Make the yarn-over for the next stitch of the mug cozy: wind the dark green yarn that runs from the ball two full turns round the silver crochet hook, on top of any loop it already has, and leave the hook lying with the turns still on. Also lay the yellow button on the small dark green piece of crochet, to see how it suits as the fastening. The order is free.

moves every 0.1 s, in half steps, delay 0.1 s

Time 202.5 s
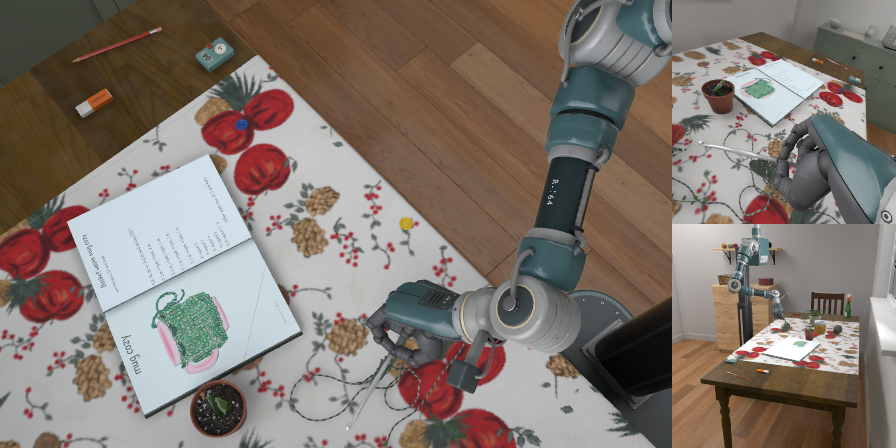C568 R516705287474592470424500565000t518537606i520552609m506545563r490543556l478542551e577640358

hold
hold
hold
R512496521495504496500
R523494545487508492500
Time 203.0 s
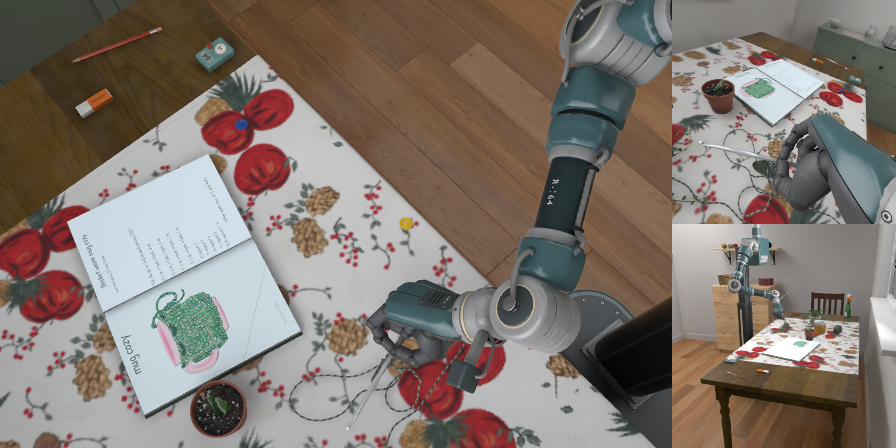C568 R516705287474592470424500565000t518537606i520552609m506545563r490543556l478542551e577640358

R528492556485510489500
R527492554486510491500e511460556
R526492553486510491500
R525494551486510491500
R526494553486512491500
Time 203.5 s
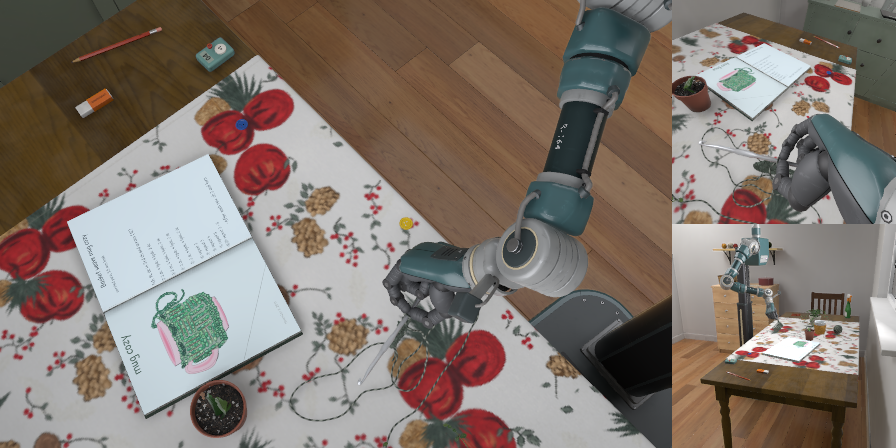C568 R523703300479590461431515570000t518537606i520552609m506545563r490543556l478542551e581631372

R526494553486512491500
R526494553486510488500e505444551
R526494553486510488500e502440548
R524494554486510491500e507438544
R524494550487510492500e520448538
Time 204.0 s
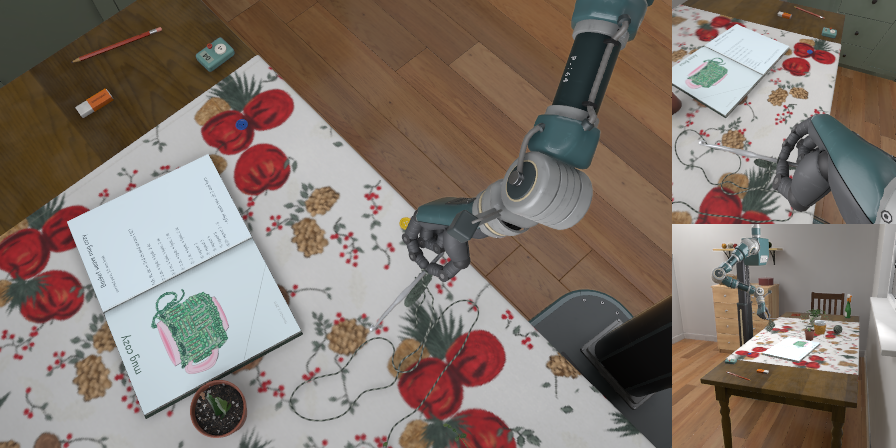C568 R529702314484586451441531574000t518537606i520552609m506545563r490543556l478542551e584618385

R517496530494506495500e518470521
Re507490507
R500500497500500500500
hold
hold
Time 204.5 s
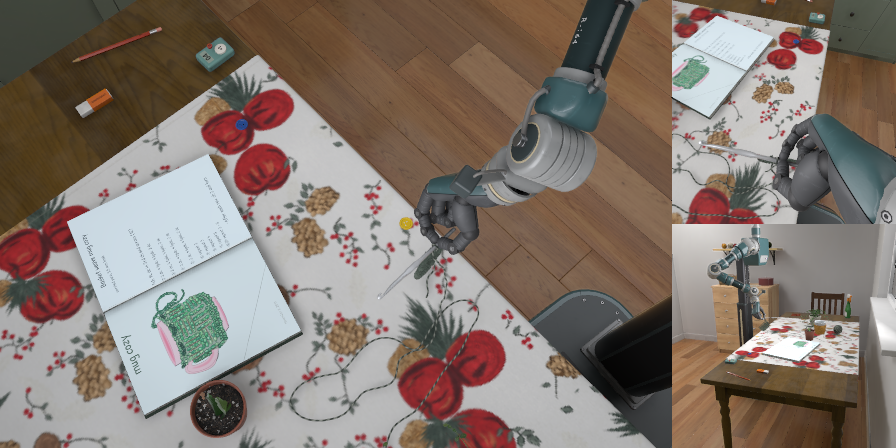C568 R533701321485583446446538575000t518537606i520552609m506545563r490543556l478542551e588611390

hold
hold
hold
hold
hold
